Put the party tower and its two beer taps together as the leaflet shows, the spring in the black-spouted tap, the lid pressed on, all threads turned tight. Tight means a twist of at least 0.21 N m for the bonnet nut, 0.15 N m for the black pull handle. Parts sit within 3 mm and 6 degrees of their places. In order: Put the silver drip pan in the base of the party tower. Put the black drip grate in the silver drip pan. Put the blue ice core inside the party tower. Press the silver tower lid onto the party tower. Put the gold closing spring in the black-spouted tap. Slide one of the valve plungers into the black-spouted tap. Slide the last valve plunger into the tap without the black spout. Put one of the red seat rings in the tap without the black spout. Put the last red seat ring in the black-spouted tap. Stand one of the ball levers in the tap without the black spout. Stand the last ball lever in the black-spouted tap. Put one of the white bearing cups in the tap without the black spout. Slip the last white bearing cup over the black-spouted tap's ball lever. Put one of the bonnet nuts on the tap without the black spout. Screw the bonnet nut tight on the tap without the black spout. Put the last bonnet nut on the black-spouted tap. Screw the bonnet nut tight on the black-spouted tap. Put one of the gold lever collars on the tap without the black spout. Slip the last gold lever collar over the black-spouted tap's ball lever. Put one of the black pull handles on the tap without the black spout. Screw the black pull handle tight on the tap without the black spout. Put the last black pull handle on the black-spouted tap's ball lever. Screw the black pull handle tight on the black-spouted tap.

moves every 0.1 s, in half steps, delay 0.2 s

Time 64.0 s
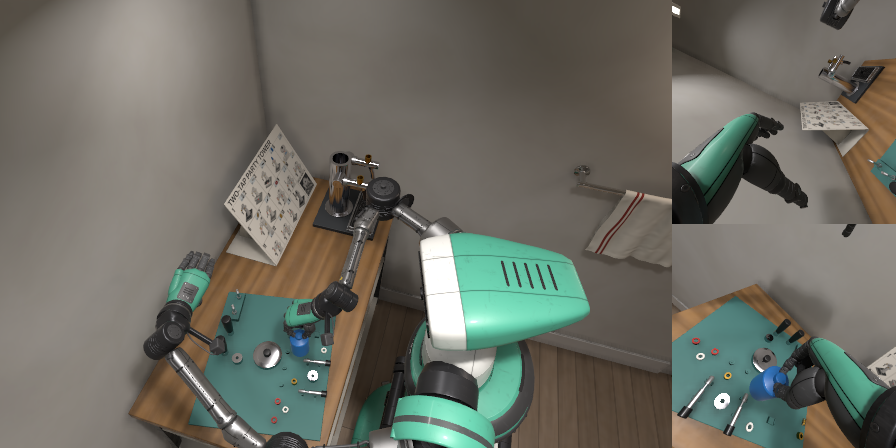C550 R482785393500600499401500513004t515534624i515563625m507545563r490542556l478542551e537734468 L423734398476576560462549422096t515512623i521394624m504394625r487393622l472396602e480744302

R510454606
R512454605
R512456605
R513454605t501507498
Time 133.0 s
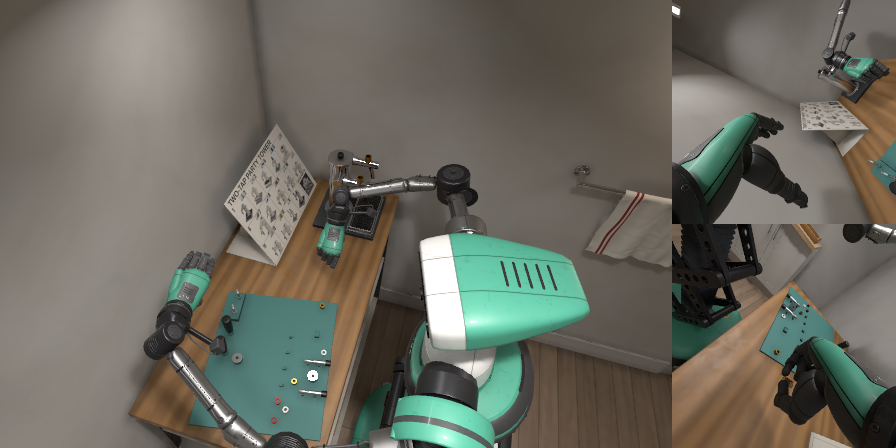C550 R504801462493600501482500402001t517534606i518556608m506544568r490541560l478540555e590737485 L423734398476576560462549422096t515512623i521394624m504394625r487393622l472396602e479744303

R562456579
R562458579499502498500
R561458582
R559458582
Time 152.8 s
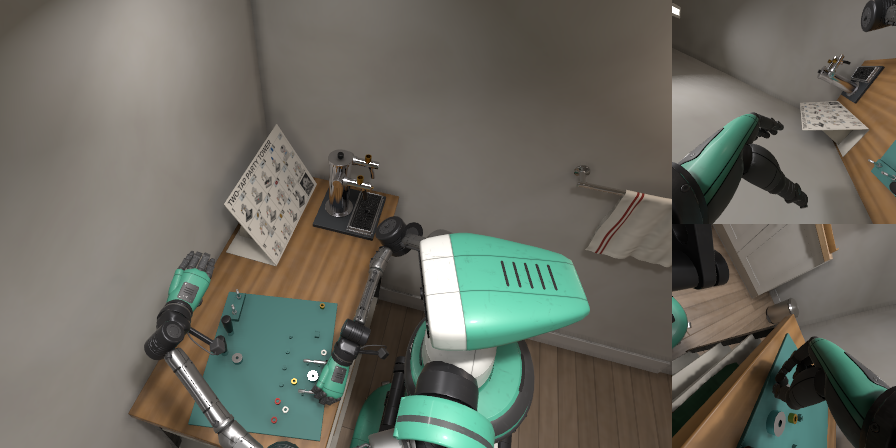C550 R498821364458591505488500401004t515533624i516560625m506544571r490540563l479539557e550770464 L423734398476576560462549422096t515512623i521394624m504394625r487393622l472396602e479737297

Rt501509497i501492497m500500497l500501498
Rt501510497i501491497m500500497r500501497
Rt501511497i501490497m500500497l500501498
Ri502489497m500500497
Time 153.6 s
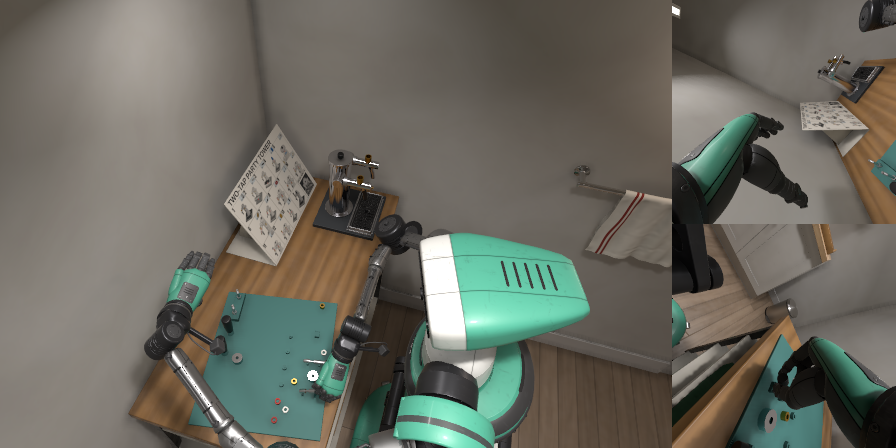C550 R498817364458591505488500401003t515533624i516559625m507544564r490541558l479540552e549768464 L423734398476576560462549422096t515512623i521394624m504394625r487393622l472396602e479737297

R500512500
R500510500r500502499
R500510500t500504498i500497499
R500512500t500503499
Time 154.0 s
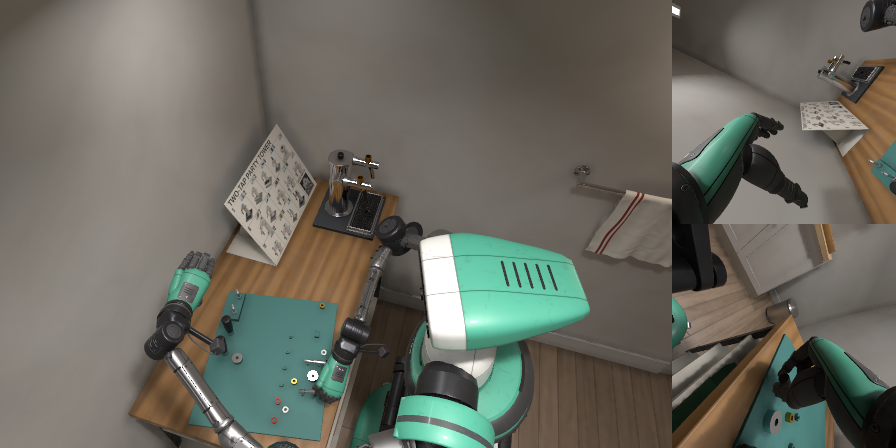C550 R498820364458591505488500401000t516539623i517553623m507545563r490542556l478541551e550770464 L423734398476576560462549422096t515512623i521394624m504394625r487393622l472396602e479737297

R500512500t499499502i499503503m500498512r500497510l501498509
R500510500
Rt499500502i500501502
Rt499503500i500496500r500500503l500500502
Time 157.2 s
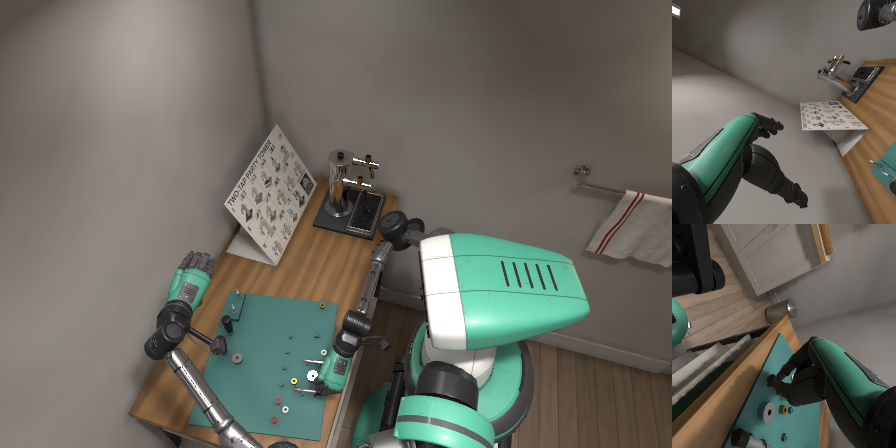C550 R499815367458591505488500401000t515538624i517553626m507543569r490541562l479540556e551767467 L423734398476576560462549422096t515512623i521394624m504394625r487393622l472396602e479737297

Rr500500502l500500502
Rr500500502
Rl500499501
Rt500501500i500499500r500499501
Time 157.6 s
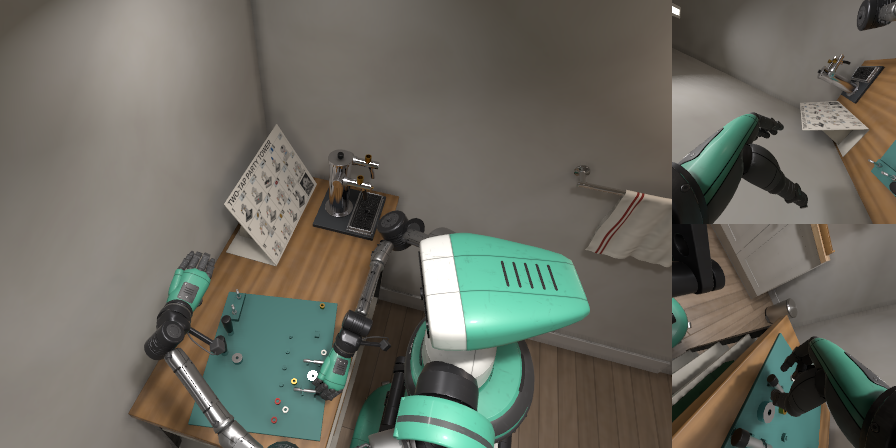C550 R499815367458591505488500401019t515523624i515571625m507544574r490541565l478540559e551767467 L423734398476576560462549422096t515512623i521394624m504394625r487393622l472396602e479737297

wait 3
R491502497500502492500
R481508493497504484500
R479514492497504484500
R484520495498504486500
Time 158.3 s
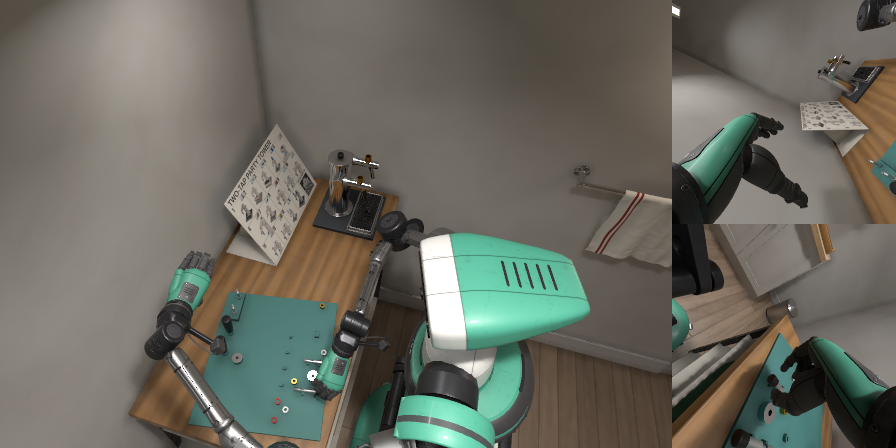C550 R498815366461592505487500401017t515524624i515570625m507544574r490540566l478539559e550767466 L423734398476576560462549422096t515512623i521394624m504394625r487393622l472396602e479737297

R491522497
R496524499
R502520499
R501510502500500500500
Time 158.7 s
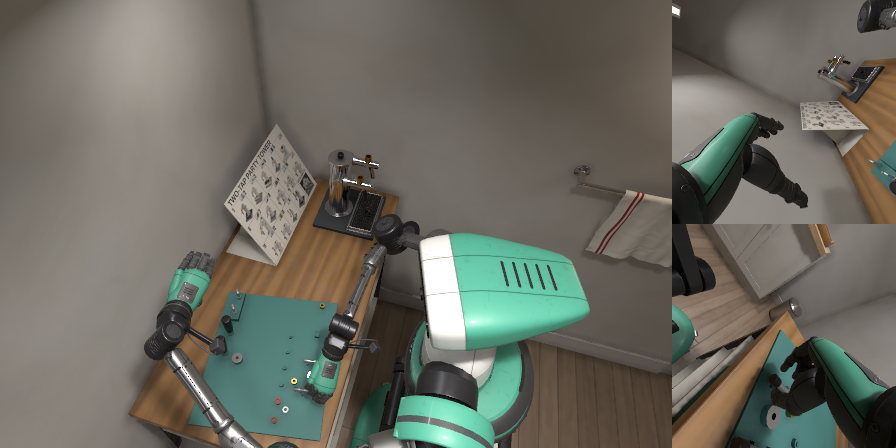C550 R495819365469595505485500401017t515524624i515570625m507544574r490540566l478539559e547767463 L423734398476576560462549422096t515512623i521394624m504394625r487393622l472396602e479737297

R500502500
R500500500
hold
hold
hold
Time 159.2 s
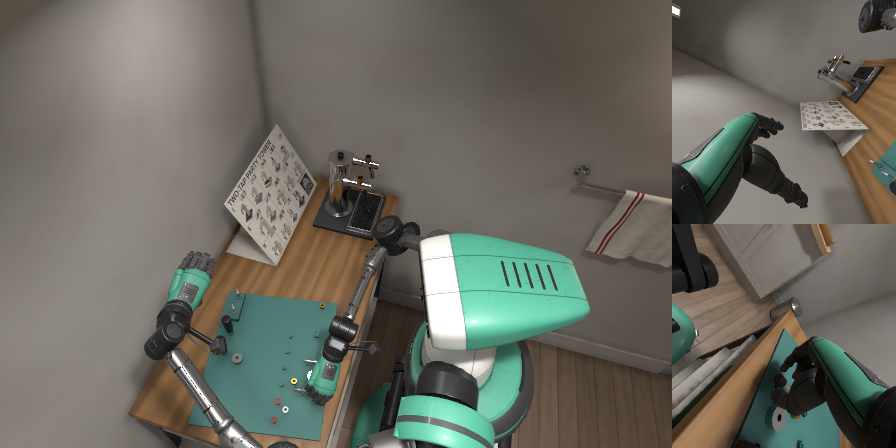C550 R495822365469595505485500401017t515524624i515570625m507544574r490540566l478539559e547768463 L423734398476576560462549422096t515512623i521394624m504394625r487393622l472396602e479737297

Rt500504500i499495500
hold
Ri500495500
Rt500503500i501494500
Rt500503500i501495500
Ri501495500
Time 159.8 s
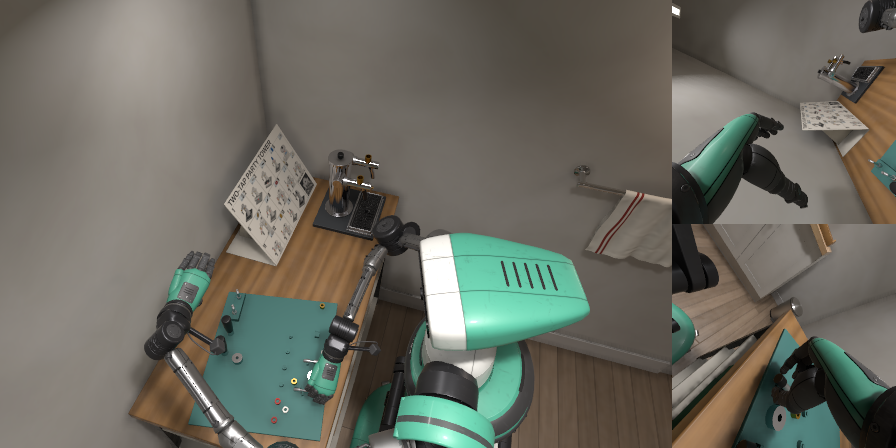C550 R495821365469595505485500401012t515528624i515565625m507544574r490540566l478539559e547768463 L423734398476576560462549422096t515512623i521394624m504394625r487393622l472396602e479737297

Rt500503501i500494500
Rt500503501i500499500
Rt500499500i500498499
Rt500506498i501492497m500500499r500500499l501500500
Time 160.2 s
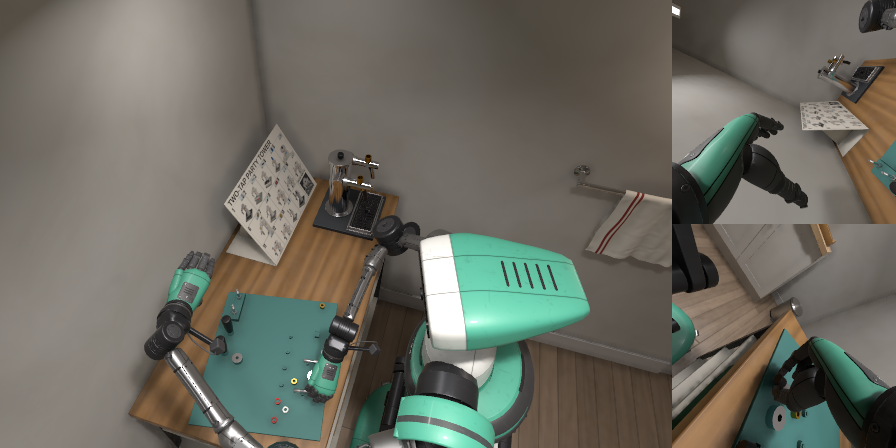C550 R495821365469595505485500401007t515530624i516561626m507544574r490540566l478539559e547768463 L423734398476576560462549422096t515512623i521394624m504394625r487393622l472396602e479737297

Rt501511496i502486495m500500497r500500497l501500497
Rt502516495i503484495
R500492500m500500497r500500497
R500480500m500500497r500500497l501501498
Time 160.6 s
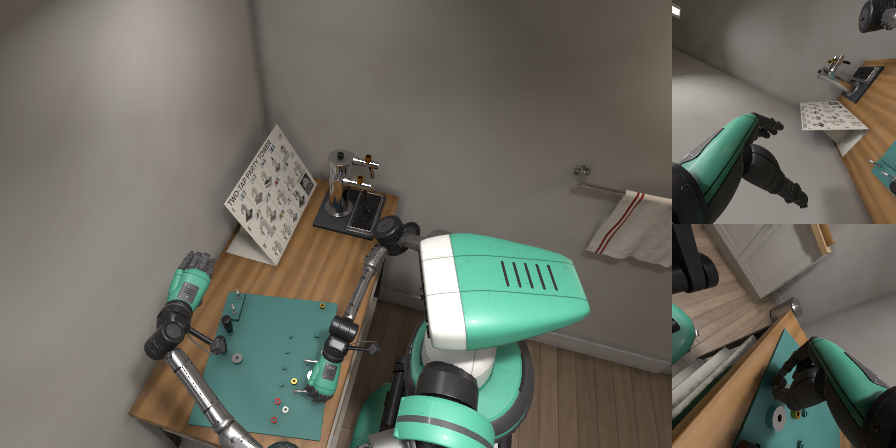C550 R495821365469595505485500401005t515531624i516559625m507544573r490540565l479539559e547768463 L423734398476576560462549422096t515512623i521394624m504394625r487393622l472396602e479737297

R500470500t501515495i502484494m500500497l501501498
R500470500m500500497r500500497l500501498
R502478499m500500497r500500497l500500498
hold
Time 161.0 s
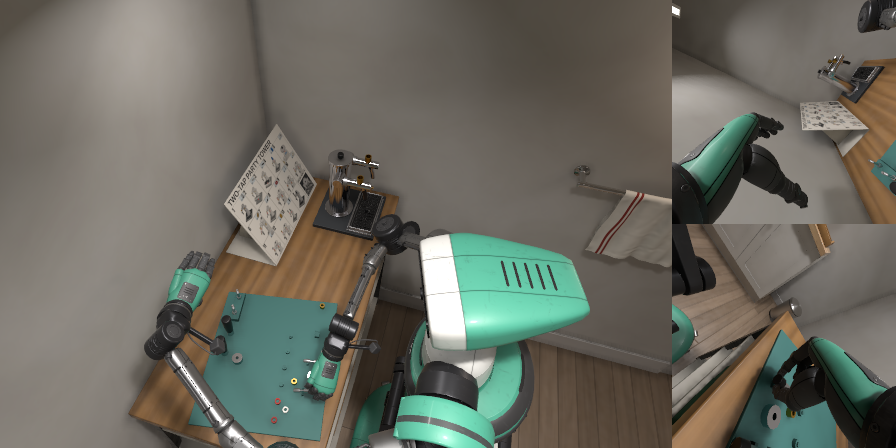C550 R495818366469595505485500401004t515532624i517558626m507544569r491540561l479540555e547767464 L423734398476576560462549422096t515512623i521394624m504394625r487393622l472396602e479737297

Rm500500497r499501498l500500498
hold
Rt502515495m500500497l500501498
R497496511502500499500m500501498r500501499
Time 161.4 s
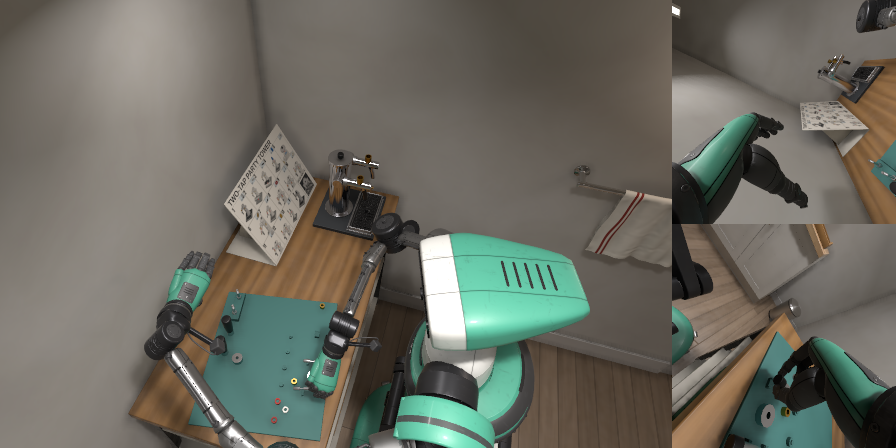C550 R495816366469595505485500401004t515532624i516558626m507544566r490540558l479540553e546766464 L423734398476576560462549422096t515512623i521394624m504394625r487393622l472396602e479737297

R495492533
R492486563504502501500
R492482588507504502500r500501499l500501500
R493476605509504501500
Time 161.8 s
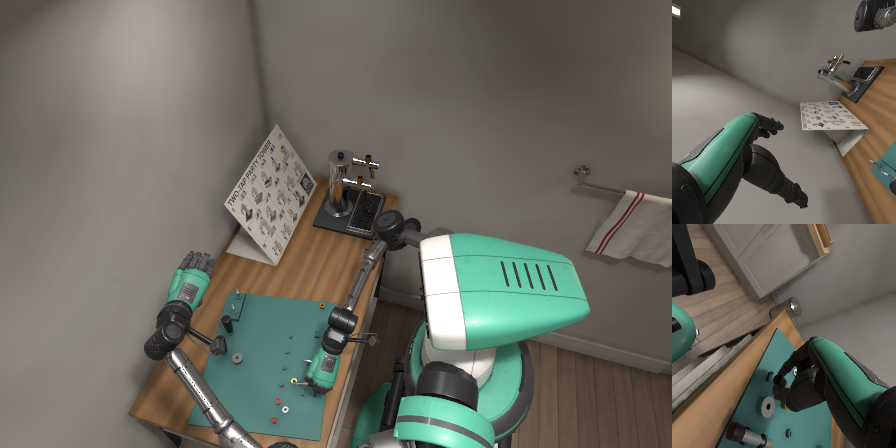C550 R495815370469595506485501401005t515532624i516558626m507545563r490541557l478541551e547765465 L423734398476576560462549422096t515512623i521394624m504394625r487393622l472396602e479737297

R496474610511502501500
R501472611511502501500e563444548
R506472609511504501500
R511472610510504499500
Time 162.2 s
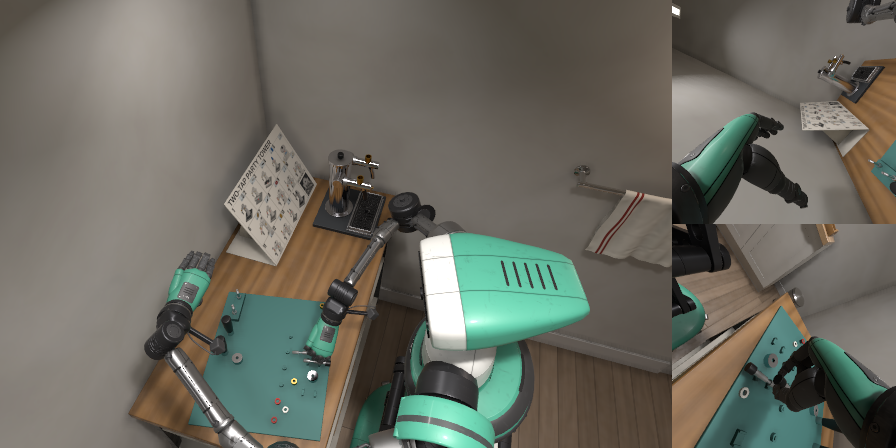C550 R494810391468594512483507402005t515532624i516558626m507545563r490542556l478542551e558756476 L423734398476576560462549422096t515512623i521394624m504394625r487393622l472396602e479737297

R517472608510504499500
R518468607511504501500
R524468606511504501500
R529468606509502501500
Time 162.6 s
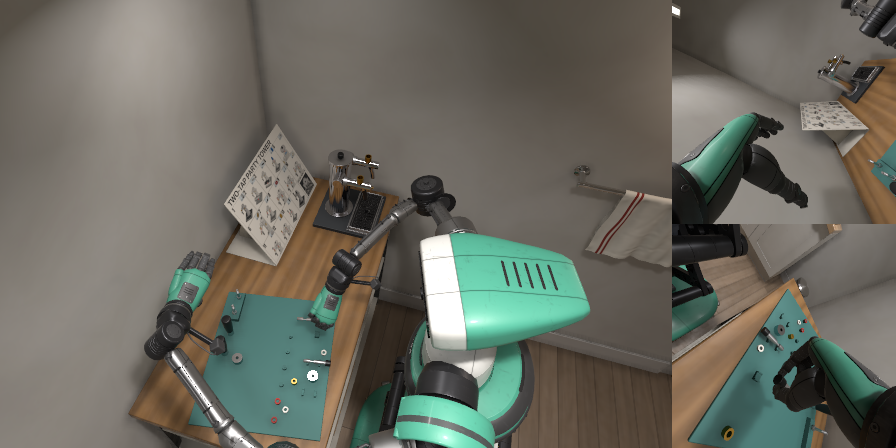C550 R496805411468593519481513403005t515532624i516558626m507545563r490542556l478542551e573746483 L423734398476576560462549422096t515512623i521394624m504394625r487393622l472396602e479737297

R534468605509502501500
R538468603510504499500
R543466600510504499500
R548466596511504501500
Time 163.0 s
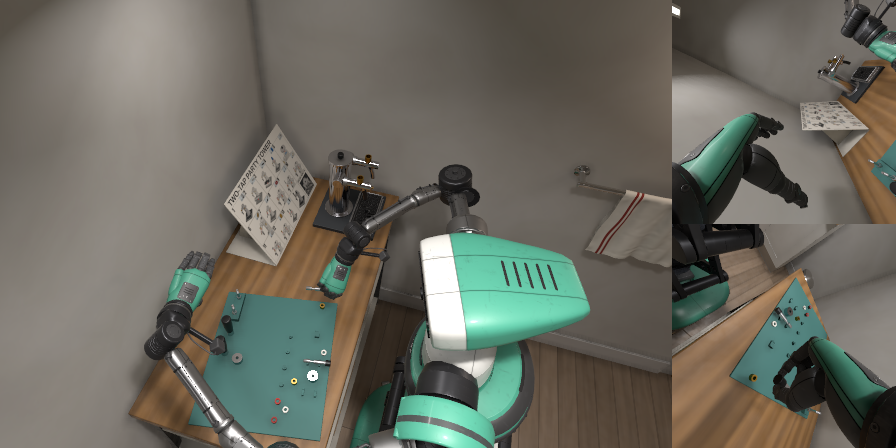C550 R501798433467591525478519404005t515532624i516558626m507545563r490542556l478542551e591737485 L423734398476576560462549422096t515512623i521394624m504394625r487393622l472396602e479737297

R554466594511504501500
R560468592510504499500e585468470
R561468590510504499500e579476465
R563468589511504501500e576478460
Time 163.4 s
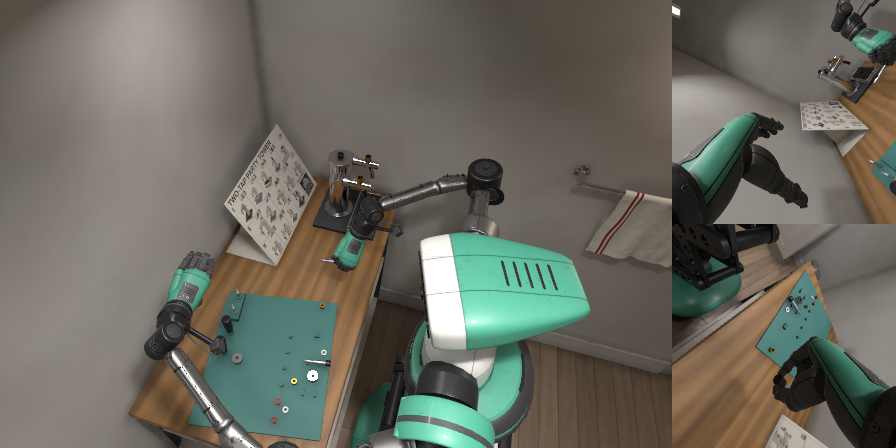C550 R513791456468589533475526407005t515532624i516558626m507545563r490542556l478542551e609728482 L423734398476576560462549422096t515512623i521394624m504394625r487393622l472396602e479737297

R567470588511504501500e568478456
R570470585508504500500e566482455
R573470582508502500500
R575468581511504501500
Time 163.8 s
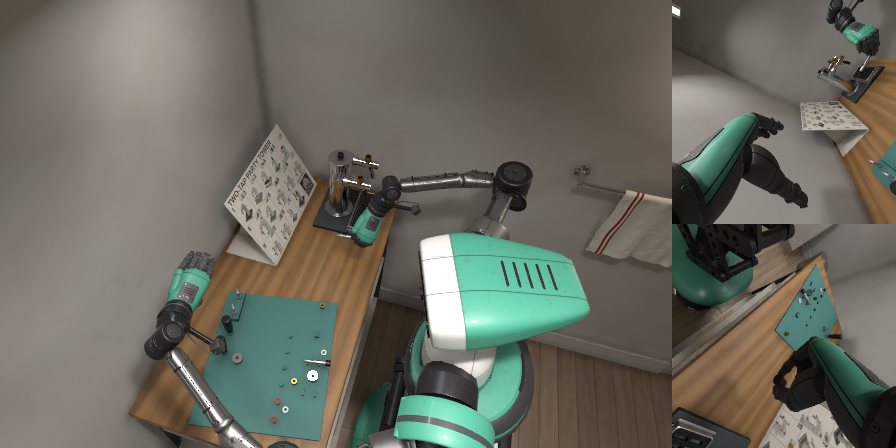C550 R526784474468586540473532409005t515532624i516558626m507545563r490542556l478542551e625723473 L423734398476576560462549422096t515512623i521394624m504394625r487393622l472396602e479737297

R579470578511504501500
R577472574510504499500
R576474569508504500500
R563478556508502500500
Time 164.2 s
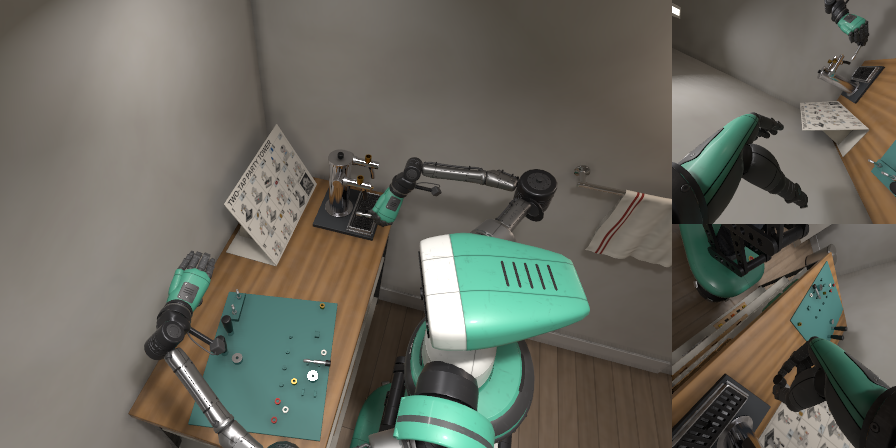C550 R542778491468583546471538412005t515532624i516558626m507545563r490542556l478542551e637720463 L423734398476576560462549422096t515512623i521394624m504394625r487393622l472396602e479737297

R545484538506502500500t503515496m500500499r500501499
R525492521
R514496512
hold
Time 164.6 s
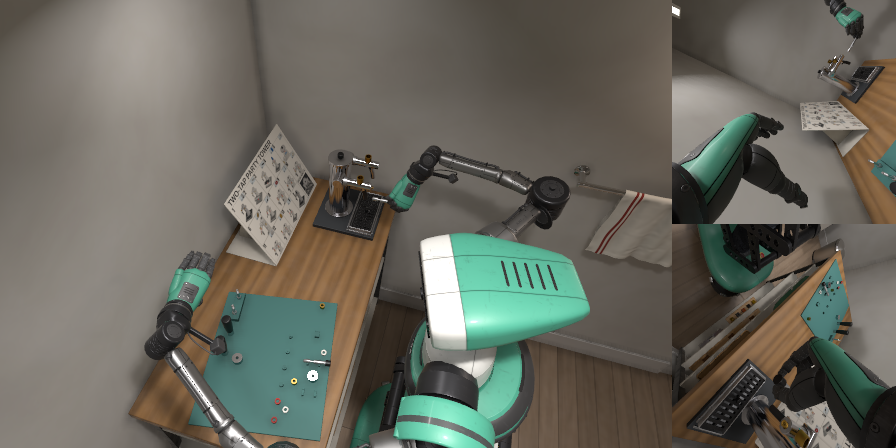C550 R554774501468580550469542414005t516531624i516558626m507545563r490542556l478542551e643720456 L423734398476576560462549422096t515512623i521394624m504394625r487393622l472396602e479737297

R503498501
hold
hold
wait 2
R504500513503500501500
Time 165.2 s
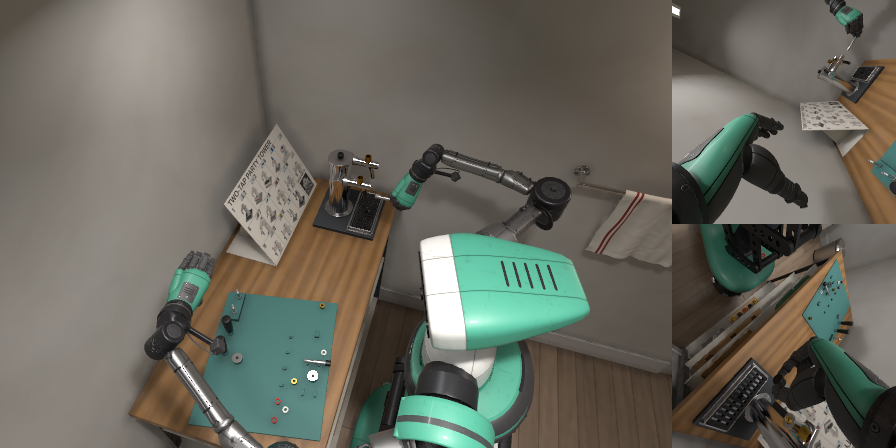C550 R555774502469580551469542415005t516531624i516558626m507545562r490543556l478542551e644720455 L423734398476576560462549422096t515512623i521394624m504394625r487393622l472396602e479737297

R506502527503498503500
R509502537501498504500
R510502539501498504500
R506500532501498504500
R501500523
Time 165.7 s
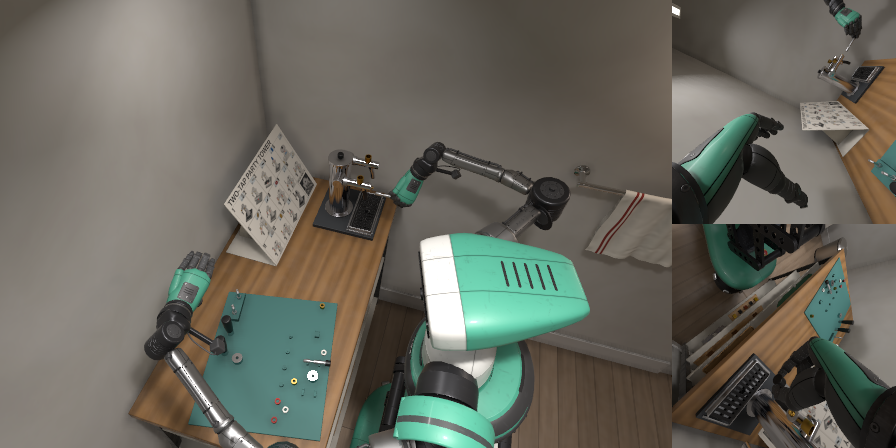C550 R556774507467579551469542415005t516531624i516558626m507545562r490543556l478542551e643721456 L423734398476576560462549422096t515512623i521394624m504394625r487393622l472396602e479737297

R500498513
R500500506
R501498502501500502500
R500500500
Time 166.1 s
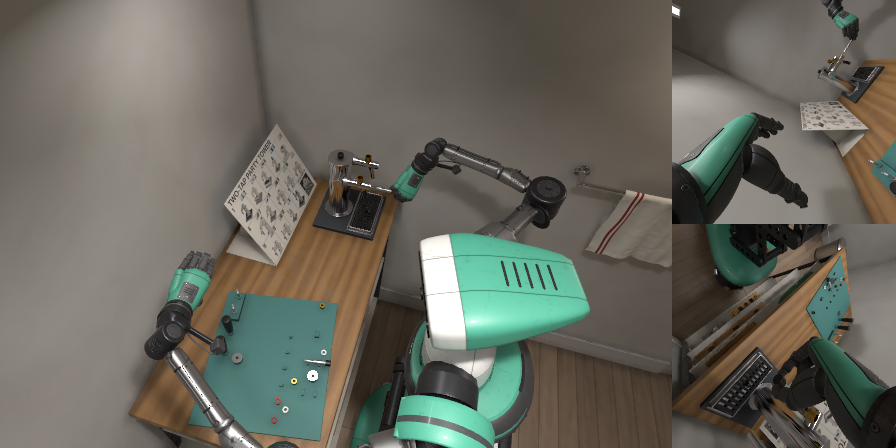C550 R556774512465579551469542415005t516531624i516558626m507545562r490543556l478542551e642722458 L423734398476576560462549422096t515512623i521394624m504394625r487393622l472396602e479737297

hold
hold
R500498500
hold
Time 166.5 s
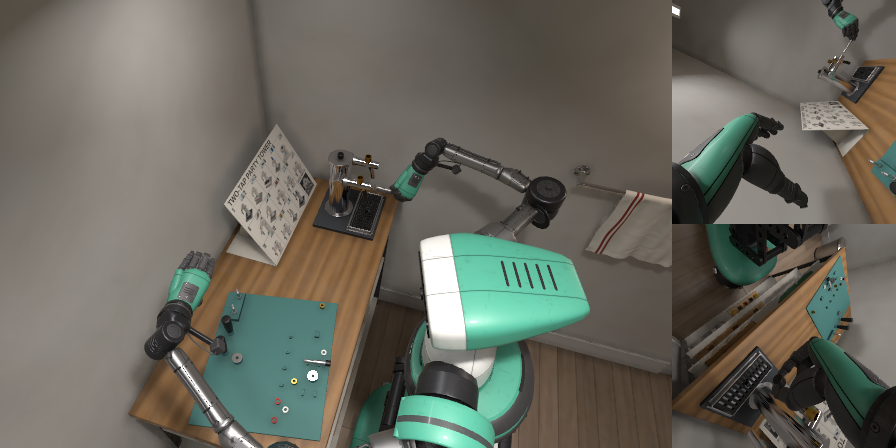C550 R556774513465578551469542415005t516531624i516558626m507545562r490543556l478542551e642722458 L423734398476576560462549422096t515512623i521394624m504394625r487393622l472396602e479737297

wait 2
R499500498
R497502499
R497502499
R496502501t501515495i502485494
hold
R498500501
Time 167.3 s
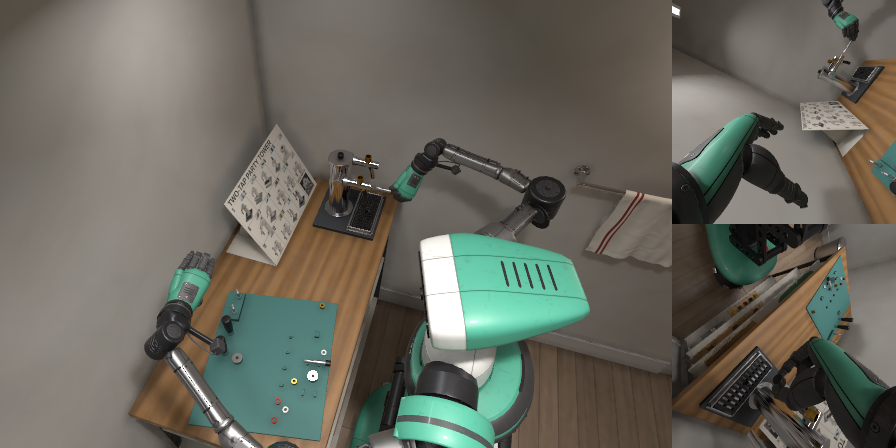C550 R556775512465578551469542415005t516531624i516558626m507545562r490543556l478542551e642722458 L423734398476576560462549422096t515512623i521394624m504394625r487393622l472396602e479737297

hold
hold
R499498498
hold
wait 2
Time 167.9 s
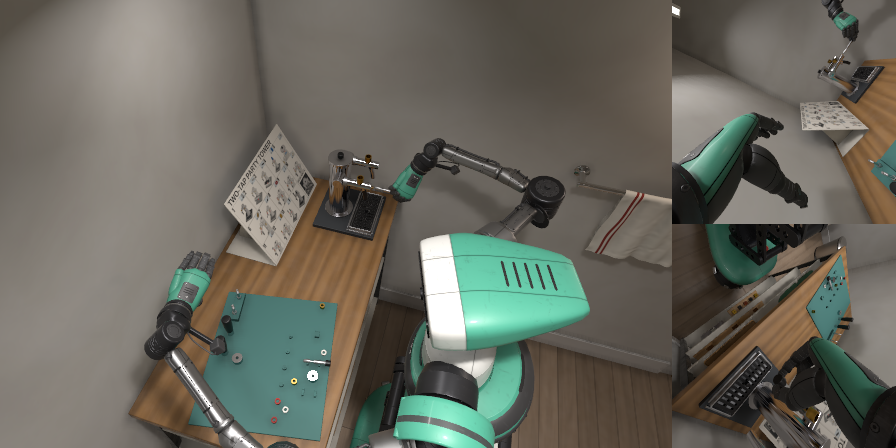C550 R556775513465578551469542415005t516532624i516558625m507545562r490543556l478542551e642722458 L423734398476576560462549422096t515512623i521394624m504394625r487393622l472396602e479737297

R501500502499498498500
hold
hold
R500498500499500498500
hold
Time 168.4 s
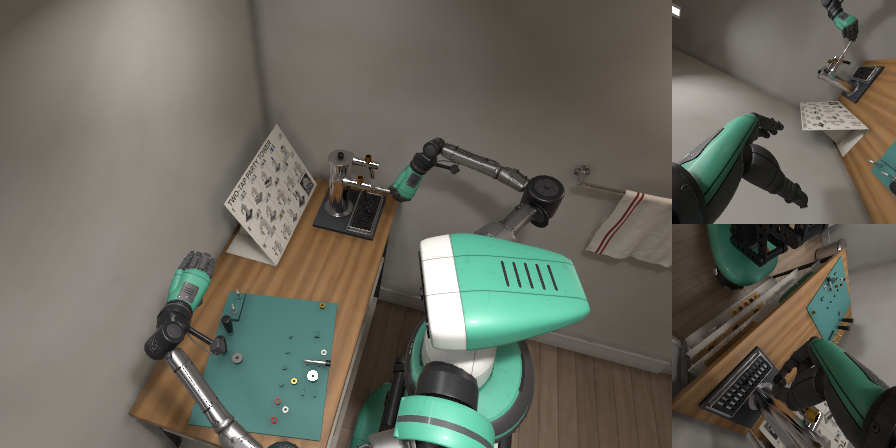C550 R555775513465579551470542414005t516532624i516558625m507545562r490543556l478542551e641722459 L423734398476576560462549422096t515512623i521394624m504394625r487393622l472396602e479737297

hold
hold
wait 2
Rt500515495
hold
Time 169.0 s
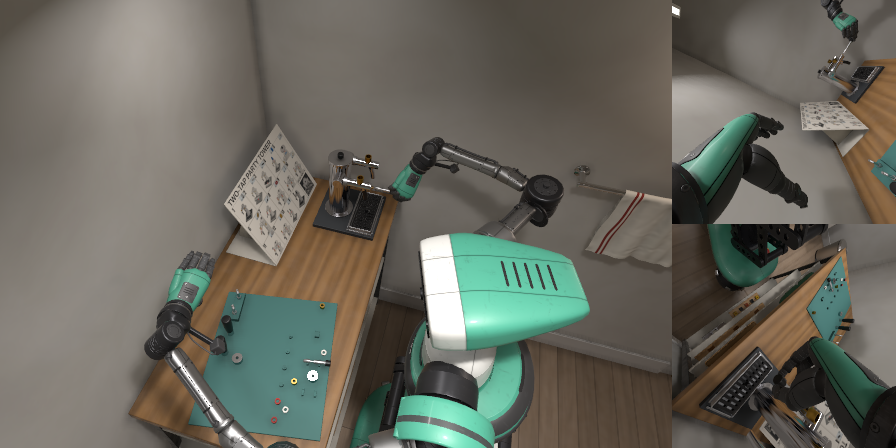C550 R555775513465579551470542414005t516532624i516558625m507545562r490543556l478542551e641722459 L423734398476576560462549422096t515512623i521394624m504394625r487393622l472396602e479737297

hold
hold
R496498499
R492498500
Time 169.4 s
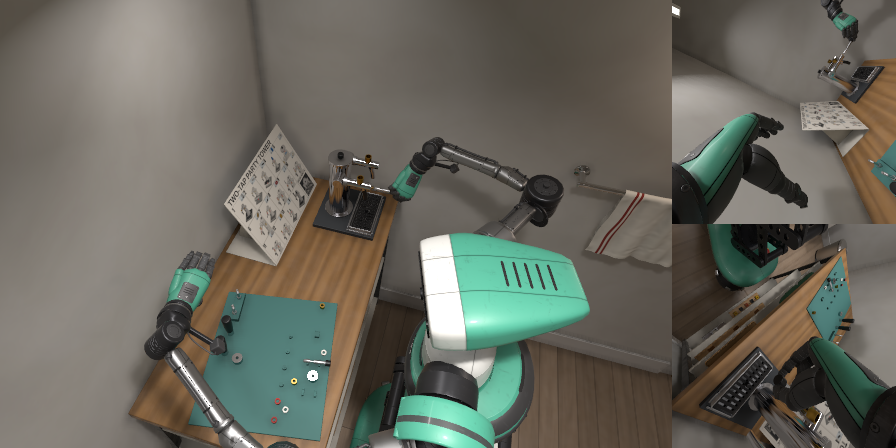C550 R555775513465579551470542414005t515532624i516558625m507545562r490543556l478542551e641722459 L423734398476576560462549422096t515512623i521394624m504394625r487393622l472396602e479737297

R489500504
R489500504
R489500504
R489498504
